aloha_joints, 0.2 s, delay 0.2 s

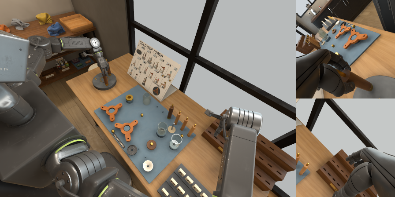R joints 133 80 -121 98 -93 65 -162, 519 -442 335, 0 0 -100, 100 0 0, 81, tips 13 -10 103, 18 89 104, 3 90 105, -11 90 102, -24 88 86. L joints 93 58 -112 70 136 -78 -103, 500 345 149, 0 1 -100, 24 97 0, 21, tips 12 -22 104, 20 -57 105, 5 -56 105, -9 -36 47, -18 -35 43. Torso joints 755. Base. Camera 126 -377 820, 48 39 -78, 65 -76 3
[1.617, 1.019, -1.953, 1.228, 2.371, -1.358, -1.805, 0.27, 0.012, -0.022, 0.104, 0.020, -0.057, 0.105, 0.005, -0.056, 0.105, -0.009, -0.036, 0.047, -0.018, -0.035, 0.043, 2.327, 1.397, -2.120, 1.709, -1.616, 1.132, -2.825, 1.00, 0.013, -0.010, 0.103, 0.018, 0.089, 0.104, 0.003, 0.090, 0.105, -0.011, 0.090, 0.102, -0.024, 0.088, 0.086, 0.755, 0.000, 0.000, 0.000]

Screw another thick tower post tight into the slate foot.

[1.706, 1.259, -2.028, 1.600, 2.167, -0.819, -1.025, 0.32, 0.013, -0.021, 0.104, 0.020, -0.060, 0.105, 0.005, -0.058, 0.105, -0.009, -0.036, 0.047, -0.018, -0.034, 0.044, 2.322, 1.398, -2.123, 1.710, -1.619, 1.125, -2.824, 1.00, 0.013, -0.010, 0.103, 0.018, 0.089, 0.104, 0.003, 0.090, 0.105, -0.011, 0.090, 0.102, -0.024, 0.088, 0.086, 0.757, 0.000, 0.000, 0.000]
